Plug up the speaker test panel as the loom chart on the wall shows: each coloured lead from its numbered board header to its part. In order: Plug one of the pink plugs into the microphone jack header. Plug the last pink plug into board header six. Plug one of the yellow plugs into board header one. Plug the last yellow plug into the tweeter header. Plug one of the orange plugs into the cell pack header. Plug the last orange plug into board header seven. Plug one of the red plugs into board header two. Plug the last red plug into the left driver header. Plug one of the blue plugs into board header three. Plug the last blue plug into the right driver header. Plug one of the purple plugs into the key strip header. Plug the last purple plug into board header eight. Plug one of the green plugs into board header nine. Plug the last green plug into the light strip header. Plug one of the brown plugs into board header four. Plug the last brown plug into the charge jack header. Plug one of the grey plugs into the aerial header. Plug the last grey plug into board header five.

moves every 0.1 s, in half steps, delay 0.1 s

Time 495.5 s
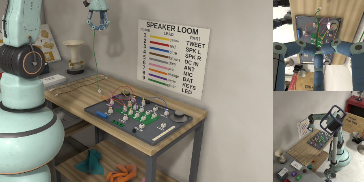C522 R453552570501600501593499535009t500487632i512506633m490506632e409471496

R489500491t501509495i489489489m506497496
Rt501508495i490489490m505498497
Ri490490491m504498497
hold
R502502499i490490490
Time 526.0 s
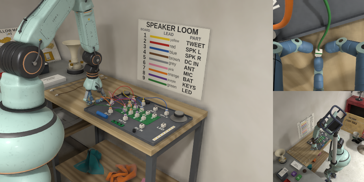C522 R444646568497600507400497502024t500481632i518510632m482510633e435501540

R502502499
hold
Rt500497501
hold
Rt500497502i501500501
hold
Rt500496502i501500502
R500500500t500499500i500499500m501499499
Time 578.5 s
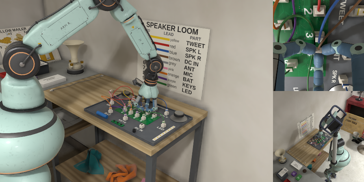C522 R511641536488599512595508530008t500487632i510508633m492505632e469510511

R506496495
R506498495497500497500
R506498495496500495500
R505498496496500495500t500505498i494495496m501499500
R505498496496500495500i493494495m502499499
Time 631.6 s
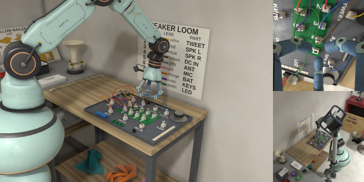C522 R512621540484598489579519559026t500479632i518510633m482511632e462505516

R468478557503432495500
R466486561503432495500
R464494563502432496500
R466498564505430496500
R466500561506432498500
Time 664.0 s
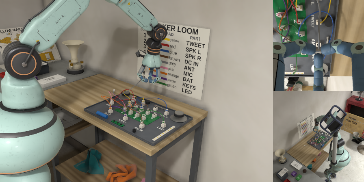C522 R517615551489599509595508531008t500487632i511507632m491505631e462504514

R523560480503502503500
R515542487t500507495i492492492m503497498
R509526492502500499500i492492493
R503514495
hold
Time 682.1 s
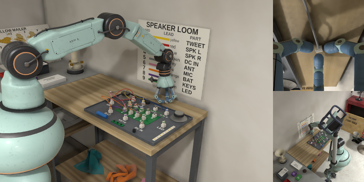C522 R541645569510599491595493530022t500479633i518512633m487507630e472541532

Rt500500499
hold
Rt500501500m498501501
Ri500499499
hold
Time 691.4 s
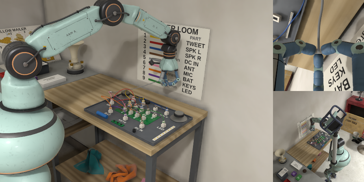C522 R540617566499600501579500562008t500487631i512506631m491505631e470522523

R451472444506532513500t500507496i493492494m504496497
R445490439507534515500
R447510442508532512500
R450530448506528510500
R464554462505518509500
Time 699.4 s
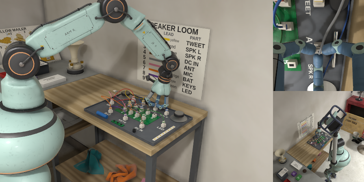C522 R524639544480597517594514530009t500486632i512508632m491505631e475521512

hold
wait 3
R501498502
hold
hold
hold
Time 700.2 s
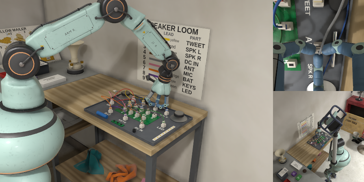C522 R524639544480597517594514530009t500486632i512508632m491505631e475521512

R500500500501500502500
R500500500503500503500
R500500500503500503500
hold
hold
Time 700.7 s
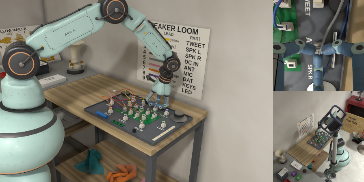C522 R524639544478596518594515531009t500486632i511508632m491505631e476522512

R500502500
hold
hold
hold
hold
R502500499
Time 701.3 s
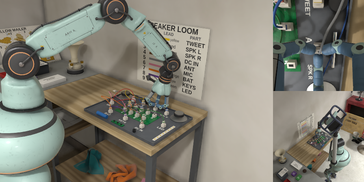C522 R524639544479596518594515531009t500486632i511508632m492505631e476522512

hold
R502502499
R502502499
R502500499
R502500499i497497498m501500500
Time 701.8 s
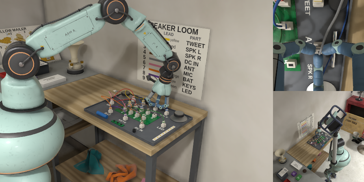C522 R524639544479596518594515531009t500486632i512508632m492504630e476522511

hold
R502500499501500502500
hold
R500502500
Rt500503499
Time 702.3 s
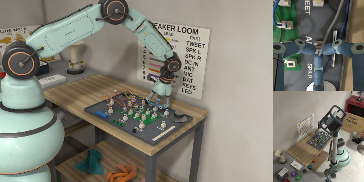C522 R525639544478596518594516531008t500486632i512508632m493504630e476523511

R500500500i496496497m501499499
R500498500t500504498i495496497m502499499
Rm501499499
R500498500t500502499i497497498m499500501
R500498500t500503499i496496498
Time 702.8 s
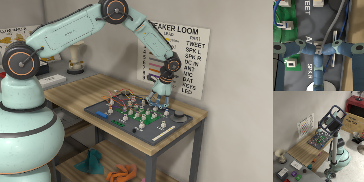C522 R525638544478596518594516531007t500487632i511508632m494504630e476522511

R500496500t500504498i496496497m501500499
Rt500503499m501500500
Ri497497498m500501500
Rm501500500
Rt500503498i496496497m501499499
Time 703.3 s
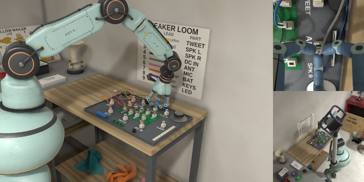C522 R525638544478596519594516531007t500487632i511508633m493504630e476522511

hold
Rt500504498
R498500501500498500500
Ri495495496
R498500501500498500500
R498502501
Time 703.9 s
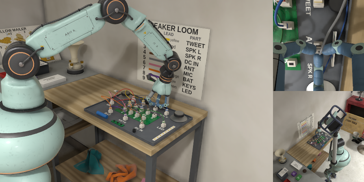C522 R524638544478596518594516532007t500487632i511508633m493504630e476522511

hold
R500502500
hold
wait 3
R499502498
hold
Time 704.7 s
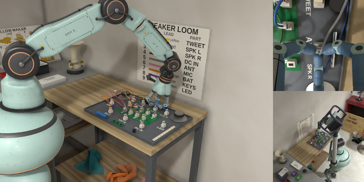C522 R524638544478596518593516532007t500487632i511508633m493504630e476522511

hold
R500502500
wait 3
R500500500
R500498500
hold
hold
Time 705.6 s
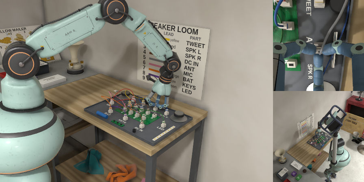C522 R524638544478596518593516532007t500487632i511508633m493504630e476522511

hold
hold
R500498503
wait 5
R500502500
hold
R500502500
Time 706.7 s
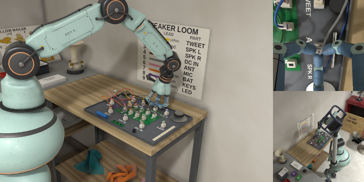C522 R524638545478596518593516532007t500487632i511508633m493504630e476522511

R500502500
R500504500
hold
hold
Rt500505498i494495496m503498499
Rt500505497i493494495m504498498
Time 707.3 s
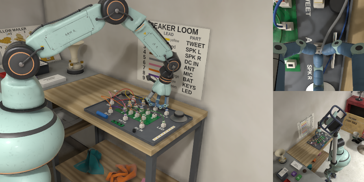C522 R524639545478596518593516532007t500487632i511508633m493504630e476523512

hold
R498500501497500497500
R498500501496500495500
R498502501496500495500i494495496m503498499
R498502501496500495500m503498498
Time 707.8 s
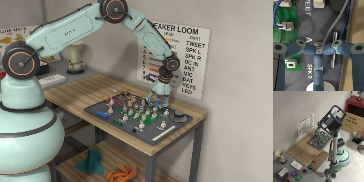C522 R524639545480597516594514532007t500487633i511508633m493504630e475521512

R498502501496500495500t500504498m502499499
R498504501496500495500t500505497m503498498
Ri493494495
hold
hold
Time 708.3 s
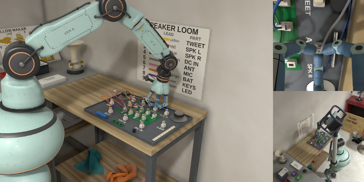C522 R524639545483598514594512531007t500487633i511508633m493504630e474520513

R500502500
R500502500499500498500
R502502499497500497500
R502502499497500497500
R502502499496500498500
R502502499496500498500
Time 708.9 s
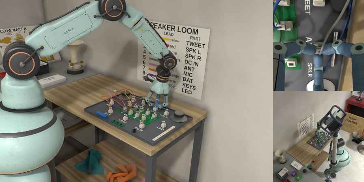C522 R524639544485598512594511531007t500487633i511508633m493504630e473520514

R502502499497500497500
hold
hold
hold
hold
R503504497i494495496m502499499
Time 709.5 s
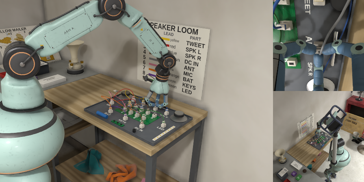C522 R524639544486599510595510531007t500487633i511508633m493504630e473519514

Rt500504498
hold
R503504497
R505504496m501499499
hold
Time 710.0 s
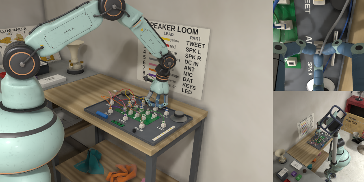C522 R524639544486599510595510531007t500487633i511508633m494504630e473519514

Ri494495496
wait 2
Rt500506496i492494495m503499498
R502502499m503498498
Ri492494494
hold
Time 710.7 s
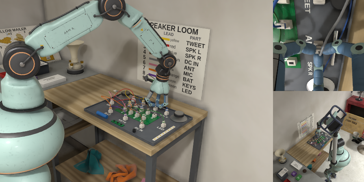C522 R524639544486599510595510531007t500487633i511508633m494504630e473519514

R502502499
hold
hold
R500500500
hold
Ri493494495m502499499
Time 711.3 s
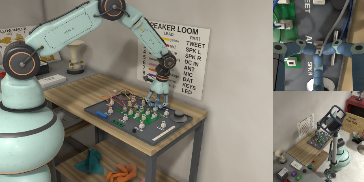C522 R524639544486599510595510531007t500487633i511508633m494504630e473519514

Rt500505497i494495496m501499500
R498500501
hold
Rm501499499
R500502500
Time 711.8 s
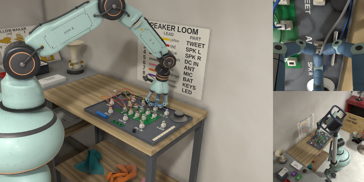C522 R524639544486599510595510531007t500487633i511508633m494504631e473519514

hold
hold
R500502500501500502500
R500500500503500503500i494494495m502499498
R502500499503500503500
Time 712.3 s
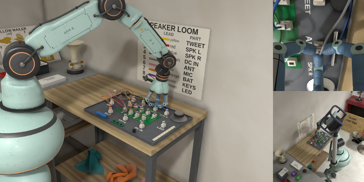C522 R524639544486598511595510531007t500487633i511508633m493504631e473519514

R502500499504500505500i495494496m502499499
R500502500504500505500
R500502500503500503500
Ri494494495
R500502500501500502500i493494495
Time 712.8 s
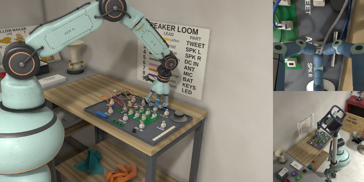C522 R524639544483598514594512531007t500487633i511508633m494504630e474520513

Ri494494495
hold
Rt500506496i492493494m504498497
Rt500508494i489491491m507496495
Rt500509494
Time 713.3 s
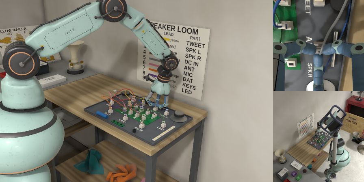C522 R524639544482597514594513531007t500487633i511508633m494504630e474521513

R500502500501500502500t500506497i492493494m504498498
Rt500507496i491492493m504497497
hold
R498504501t500508495i490492492m505497496
Ri489491491m506496495
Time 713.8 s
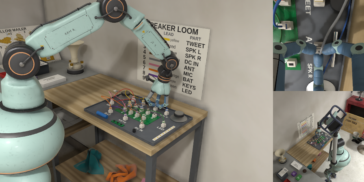C522 R524639544481597515594513531007t500487633i511508633m494504630e475521513

R500504500t500509494m507496495
hold
hold
R500504500t500510493i487490489m508495494
Rm509495494
R502506499t500511493
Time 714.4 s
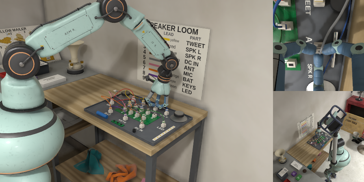C522 R524639544481597515594513531007t500487633i511508633m494504630e475521513

hold
R502506499
R502508499i486489488
hold
R502508499
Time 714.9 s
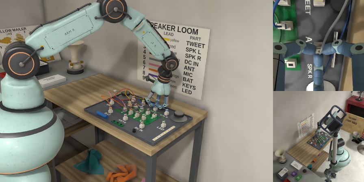C522 R524639544481597515594513532006t500487633i511508633m494504630e475521513

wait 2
R502508499
hold
R502510499499500498500
hold
R502510499i485491489m509495493
R502512499499500498500
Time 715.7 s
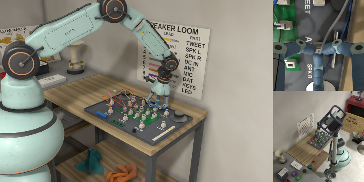C522 R524640544482597515594513532006t500487633i512508633m494503630e475522513

hold
R502512499499500498500
hold
hold
hold
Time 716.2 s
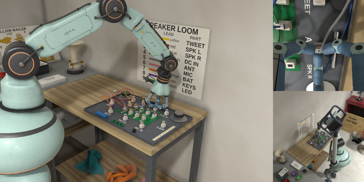C522 R524640544483598514594512531006t500487633i512508633m495503629e475521513

hold
R502508499497500500500t500511493i486491490m508496495
R502506499t500509494i488492491m506496496
R502506499499500498500i489493492m505497497
R503506497497500497500t500508495i490493493
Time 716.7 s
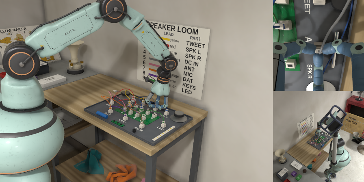C522 R524640544484598513594512531006t500487633i512507633m495503629e474521513

Rt500507495m504498498
R503504497499500498500i491494494
R505504496497500497500m503498498
Rt500507496
hold
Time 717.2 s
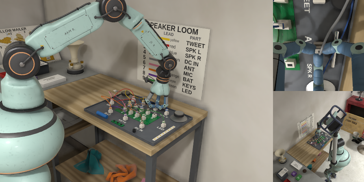C522 R525641544486598511594510531006t500486633i512507633m495503630e474521514

Rm503499499
hold
hold
R502504499t500505496i493496495m501500499
R498502501501500502500t500501498i498499497m496503501
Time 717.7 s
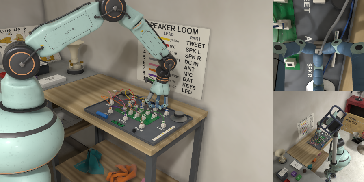C522 R525640544486598511594510531006t500486633i512507633m495503630e474521514

Rt500495499i504502499m490506502
Rt500493500i506502500m488507503
R500498500t500493501i507502501m489506503
R500492500i504502501m491505502
R502482499t500499500
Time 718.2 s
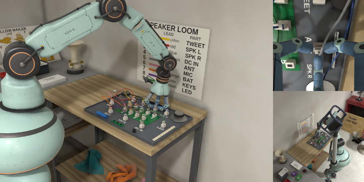C522 R524640544485598511594510531024t500480633i517510633m483510633e474520514

R502474499
R500464500500494500500m499500500
R497454503499486498500m502499500
R491446511497468497500m503498500
R483444520497450497500
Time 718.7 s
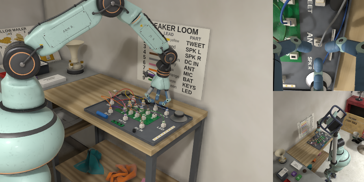C522 R524631544486598510592510539027t500479633i518511633m480511633e470514514

R475452532497438497500
R469462540497432497500m501500499
R463476546499432496500
R457482548499434496500
R455488549500434494500
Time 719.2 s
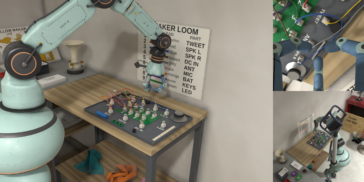C522 R516620554487599500554507584026t500479633i518511633m482510633e461508520

R458494550500434494500
R458498550502434496500
R457498548502434496500
R455498549502434496500
R455498549503434497500
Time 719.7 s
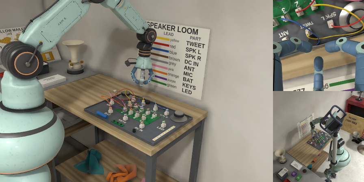C522 R504619567494600495493505600026t500479633i518511633m482510632e453504528

R458498550505434496500
R457498548505434496500
R457498548504434499500
R455498549504434499500
R457500548506434500500
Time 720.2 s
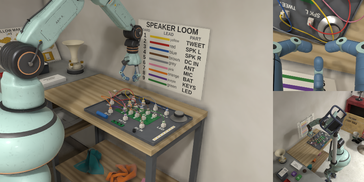C522 R492618581500600497435502576026t500479633i518511633m482510632e446502533

R457502548506432500500
R458508547506432500500
R458514547506434500500
R461520544505436503500
R463528543505434503500
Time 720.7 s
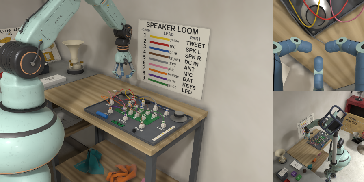C522 R481620594500600501402500522026t500479633i518511633m482510632e441504539

R469538538505434503500
R472548532505434503500
R477554525505438503500
R483556520503448503500
R489552515501466502500
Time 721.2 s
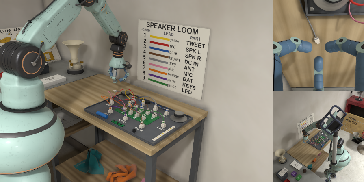C522 R473632603495600504407497463026t500479633i518511633m482510632e442514546

R492542509501482502500
R495522504
hold
hold
hold
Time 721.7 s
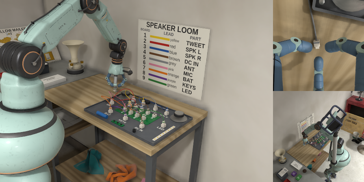C522 R471640605493600504413496451026t500479633i518511633m482510632e443518549

R503506500502496499500
R505518503502486499500
R505526503500484500500
R504526502501490502500
R500520500
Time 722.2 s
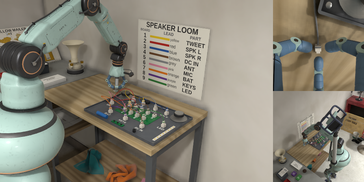C522 R472644605493600504417496444026t500479633i518511633m482510632e444521550

R500510500
R500506500
hold
R500504500
hold
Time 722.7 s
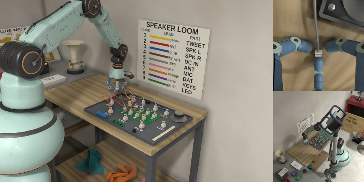C522 R472646605493600504418496444026t500479633i518511633m482510632e444522551

Rm500500501
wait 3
Rt500505500i495497500m503498501
hold
Rt500505500m504498501
R502504499t500504500i495497500m504498501
Rt500504500i495497500m504498501
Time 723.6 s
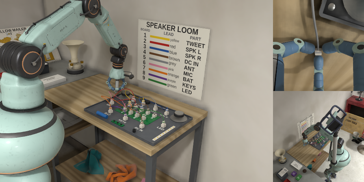C522 R472646605493600504418496444015t500485633i513508633m486508632e444522551

Rt500499500m504498501
Ri500500499m504497500
Rm505497500
Rt500504498i495497496m503499498
Rt500508495i489494493m505497496
